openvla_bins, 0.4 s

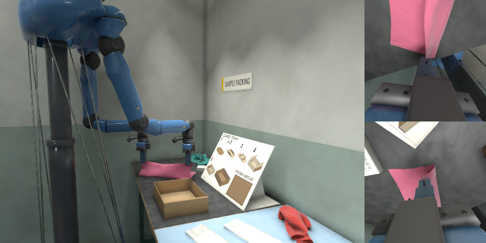R 36 247 1286, 1 100 9, -22 9 -97, 2. L -240 244 1350, 1 100 9, -22 9 -97, 2. Base. Camera 462, -1 -100 -10

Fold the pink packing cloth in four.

136 144 151 128 128 128 9 136 145 151 128 128 128 9 128 128 128
